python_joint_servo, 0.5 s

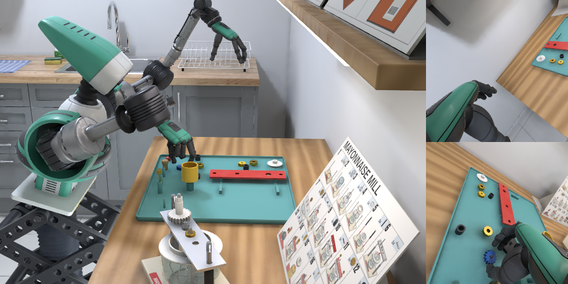R joints 136 17 -96 126 86 -100 130, 395 15 34, -1 1 -100, 91 -40 -1, 34, tips 15 22 124, 24 71 125, 6 72 125, -10 41 66, -21 40 60. L joints 118 58 -40 77 82 -112 -3, 529 395 293, 0 1 -100, -94 34 1, 96, tips 15 12 123, 21 -106 124, 4 -106 125, -13 -107 122, -28 -104 102. Torso joints 120. Base. Camera 575 -1439 640, -5 94 -35, 100 5 0
right.servo_j([2.372, 0.289, -1.681, 2.193, 1.494, -1.740, 2.262])
right.gripper.move(0.034)
right.move_thumb(0.015, 0.022, 0.124)
right.move_index(0.024, 0.071, 0.125)
right.move_middle(0.006, 0.072, 0.125)
right.move_ring(-0.010, 0.041, 0.066)
right.move_little(-0.021, 0.040, 0.060)
left.servo_j([2.055, 1.018, -0.697, 1.337, 1.425, -1.950, -0.059])
left.gripper.move(0.096)
left.move_thumb(0.015, 0.012, 0.123)
left.move_index(0.021, -0.106, 0.124)
left.move_middle(0.004, -0.106, 0.125)
left.move_ring(-0.013, -0.107, 0.122)
left.move_little(-0.028, -0.104, 0.102)
torso.move(0.120)
base.move(0.000, 0.000, 0.000)

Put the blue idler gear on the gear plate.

right.servo_j([2.352, 0.280, -1.707, 2.200, 1.464, -1.728, 2.286])
right.gripper.move(0.032)
right.move_thumb(0.015, 0.025, 0.124)
right.move_index(0.024, 0.069, 0.125)
right.move_middle(0.006, 0.069, 0.125)
